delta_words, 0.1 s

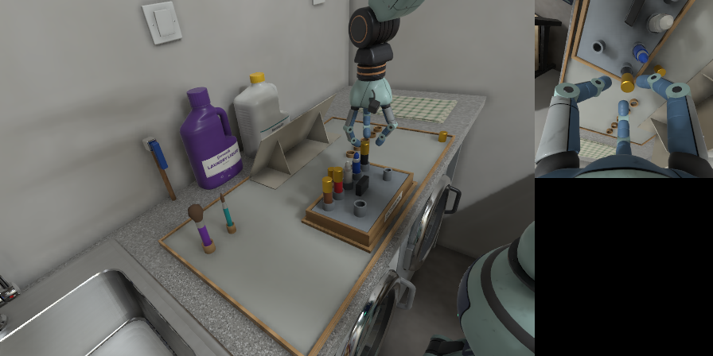R 204 336 636, 0 100 0, -74 0 67, 41, tips 0 -29 146, 26 14 146, -25 14 146. Base. Camera 475, -8 55 83, 99 15 0

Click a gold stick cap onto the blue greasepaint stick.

R right 24 up 14 away 14 ccw 4 open 1t500499500i499500500m500500500
